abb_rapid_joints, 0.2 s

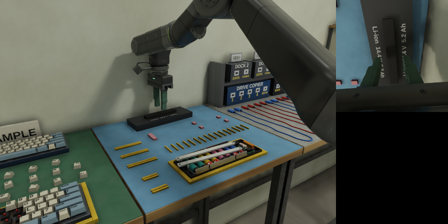R joints -7 62 39 0 79 -86, 764 23 64, 0 0 -100, 100 6 0, 38. Torso joints 429. Base. Camera 17 410 337, 82 -46 -34, -50 -87 -2
MoveAbsJ [-7.2,61.6,39.5,0.0,78.6,-86.5], vmax, fine, tool0;
g_MoveTo 38.1;
Set_torso [429.1];
Set_base [0.0,0.0,0.0];

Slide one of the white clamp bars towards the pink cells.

MoveAbsJ [-7.3,60.9,41.0,0.0,77.9,-86.4], vmax, fine, tool0;
g_MoveTo 18.1;
Set_base [0.0,-0.1,0.0];
